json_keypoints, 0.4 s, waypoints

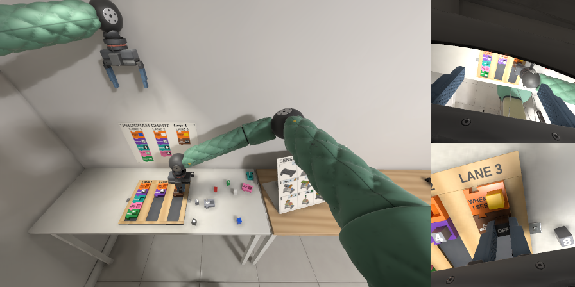R 614 199 48, -6 7 -100, 0 -100 -7, 19. L 755 351 575, 0 0 -100, 0 -100 0, 110. Camera 151 5 761, 77 0 -63, 0 -100 0
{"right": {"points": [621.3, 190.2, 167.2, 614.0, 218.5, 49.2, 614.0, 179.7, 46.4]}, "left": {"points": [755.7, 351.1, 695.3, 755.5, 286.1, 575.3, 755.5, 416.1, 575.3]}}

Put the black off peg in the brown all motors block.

{"right": {"points": [611.0, 201.0, 159.2, 612.1, 211.5, 39.2, 612.1, 191.5, 39.2]}, "left": {"points": [756.0, 351.7, 694.8, 755.9, 286.7, 574.8, 755.9, 416.7, 574.9]}}
